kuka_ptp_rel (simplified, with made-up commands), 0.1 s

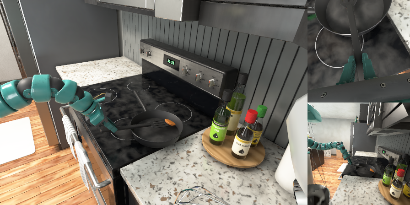R joints 7 5 -26 24 -53 -25 -2, 696 -103 73, 56 -11 -82, -20 -98 0, 17. Torso joints 880. Camera 473 -711 561, 49 71 -50, 83 -56 3

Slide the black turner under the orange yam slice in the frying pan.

PTP_REL {A1 0.16, A2 -0.11, A3 0.11, A4 -0.08, A5 0.33, A6 0.41, A7 -0.31}
GRIP(0.0)
